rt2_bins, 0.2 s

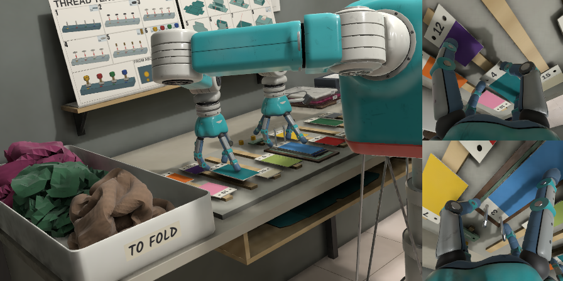R 440 -68 40, 0 0 -100, 21 98 0, 57, tips 0 -36 123, 92 0 112, 0 35 123, -92 0 112. L 476 176 50, 0 -1 -100, -20 -98 0, 42, tips 0 27 122, 75 0 121, 0 -28 123, -81 0 120. Base. Camera -318 1101 456, 63 -73 -27, -77 -62 -13

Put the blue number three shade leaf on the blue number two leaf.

0 128 128 147 128 128 128 139 128 128 128 128 128 128 128 128 128 129 128 129 123 101 143 128 128 128 200 128 128 128 128 128 128 128 128 128 128 128 128 128 128 128
